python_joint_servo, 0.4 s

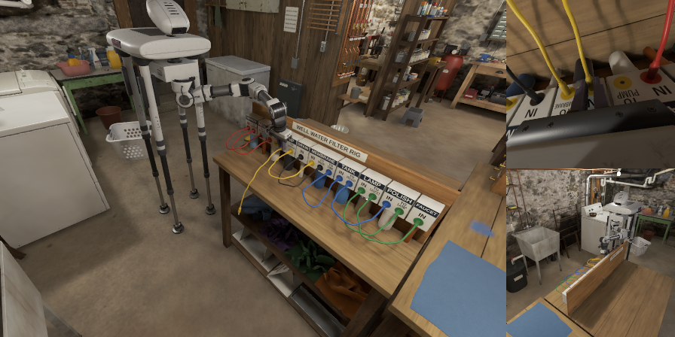R joints -54 101 92 79 94 96 67, 819 210 1003, 1 28 -96, -100 1 0, 11. Torso joints 667. Base. Camera 1478 -625 1625, -58 56 -59, 67 74 4
arm.servo_j([-0.947, 1.759, 1.613, 1.385, 1.643, 1.676, 1.164])
arm.gripper.move(0.011)
torso.move(0.667)
base.move(0.000, 0.000, 0.000)

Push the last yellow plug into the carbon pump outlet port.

arm.servo_j([-0.939, 1.767, 1.605, 1.380, 1.631, 1.690, 1.154])
arm.gripper.move(0.024)
